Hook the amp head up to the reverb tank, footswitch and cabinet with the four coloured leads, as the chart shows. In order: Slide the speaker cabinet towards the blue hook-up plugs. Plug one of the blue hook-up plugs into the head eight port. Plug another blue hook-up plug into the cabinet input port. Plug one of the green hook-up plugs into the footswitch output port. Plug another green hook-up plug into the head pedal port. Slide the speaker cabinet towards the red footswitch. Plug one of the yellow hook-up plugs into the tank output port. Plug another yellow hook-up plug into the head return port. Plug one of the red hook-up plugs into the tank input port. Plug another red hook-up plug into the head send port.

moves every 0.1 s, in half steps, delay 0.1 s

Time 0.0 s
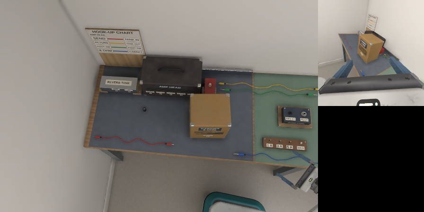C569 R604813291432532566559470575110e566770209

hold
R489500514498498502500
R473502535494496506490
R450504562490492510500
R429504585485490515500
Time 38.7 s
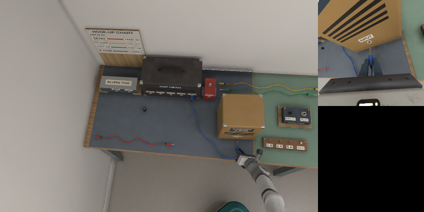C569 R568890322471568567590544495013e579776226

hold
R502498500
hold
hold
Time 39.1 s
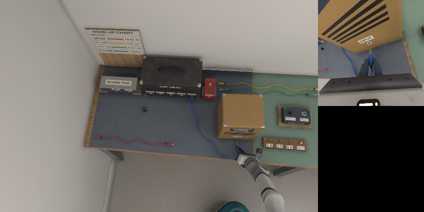C569 R568890322471568568590544495013e579776227

hold
R500500504
R500500508
R500500512
R500500512
R500500512
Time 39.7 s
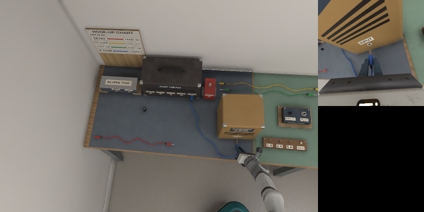C569 R568890324471568568590544495013e579776228

R499500514
R501500514
R502500512
R502498510
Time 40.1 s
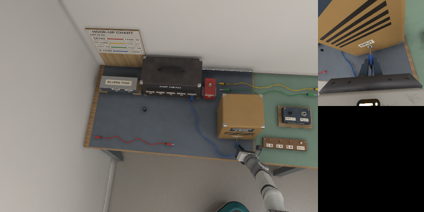C569 R568890326471568568590544495013e579777230

R502498512
R501498514
R501500514
R502500512
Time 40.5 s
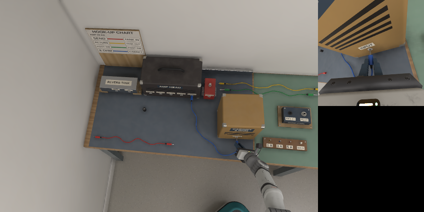C569 R568890329471568567590544495013e579778231

R502500512
R503500514
R503500514
R503500514
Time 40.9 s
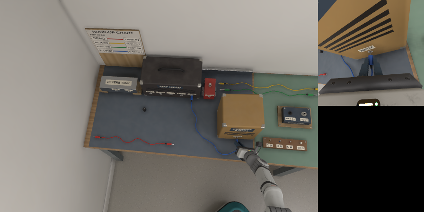C569 R568890331470568568590544495013e579779233

R500500500500500500500
hold
hold
hold
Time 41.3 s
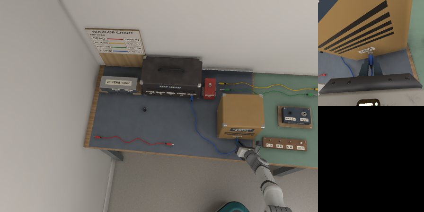C569 R568890332470568567590544495013e579779233

hold
hold
R503500520500502498500
R505500540
R504500542
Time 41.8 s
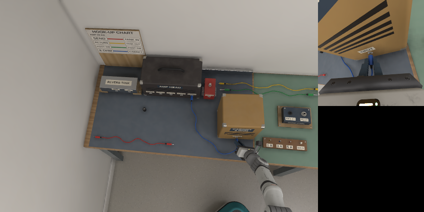C569 R568890332471568567590544495013e579779234

hold
R503498514
R502498506
R500498502
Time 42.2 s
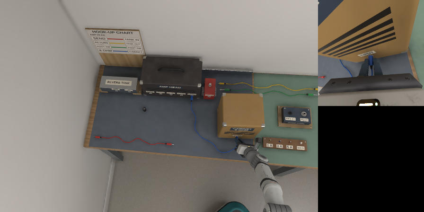C569 R569890335471568567590543495013e580780236

hold
hold
R502498502500500500518
hold
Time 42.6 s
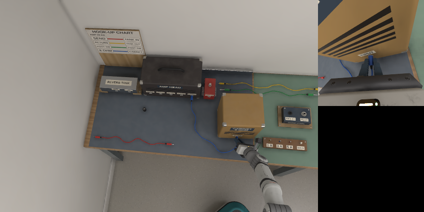C569 R569890335471568567590543495013e579780235

hold
hold
R498500500
hold
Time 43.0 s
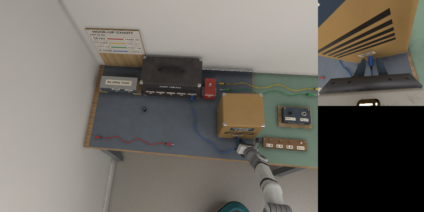C569 R569890336471568567590543495031e579780235

R500498498
R509482482
R513464464502498500500
R498448446506482494500
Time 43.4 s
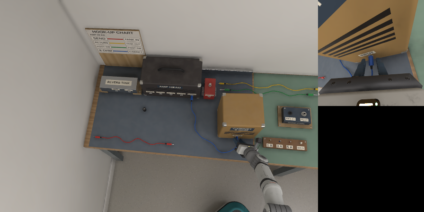C569 R569889335471568567590543494031e579779234

R472448441512462488500
R448460450517448485500
R435476464521442483500
R425488473523438483500
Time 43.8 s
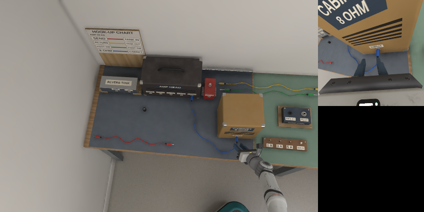C569 R565879324462565565591537517031e579774222

R421492477523438485500
R419494477523438485500
R421498477525440485500
R427500477524444487500
